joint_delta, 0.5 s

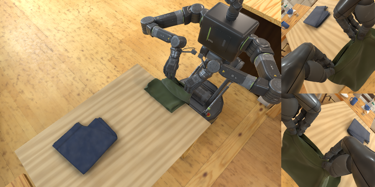R joints 83 36 -71 123 57 -85 64, 441 -46 943, -3 8 -100, 94 34 0, 0, tips 17 38 124, 22 54 127, 2 51 126, -12 47 122, -28 49 110. L joints 106 43 -95 126 65 -68 71, 437 73 943, -4 -8 -100, -94 34 1, 0, tips 17 -39 124, 22 -52 126, 5 -47 124, -13 -47 122, -27 -49 109. Torso joints 232. Base. Camera 1111 375 1965, -36 -39 -85, -73 69 -1

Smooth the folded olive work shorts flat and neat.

R460501478472483532484500t504541475i496470485m503487492r500500499l500500500 L455492477473477526492500t504458475i496527486m500509494r500500500l500500500 B500500500
